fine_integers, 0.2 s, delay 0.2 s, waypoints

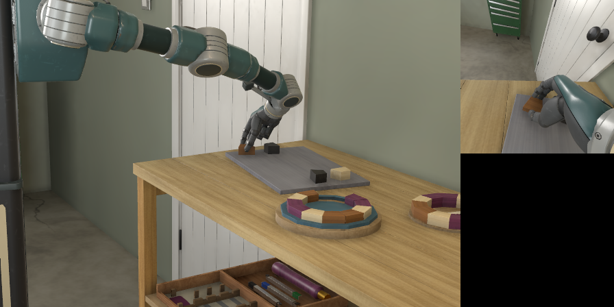R 580 160 37, -38 8 -92, 20 98 0, 27, tips 15 25 124, 23 67 126, 6 67 125, -10 41 57, -22 42 51. Base. Camera -103 -1838 565, 29 92 -25, 95 -30 2
58039,15995,3677,-2701,-27264,-559,2668,1526,2534,12413,2349,6680,12561,588,6724,12541,-1007,4107,5664,-2167,4161,5120,0,0,0

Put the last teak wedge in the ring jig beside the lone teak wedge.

58003,15908,4452,-2715,-27268,-557,1212,1718,4523,11823,2198,5503,12238,631,5767,12129,-1007,4307,5564,-2135,4182,5059,8,-1,2
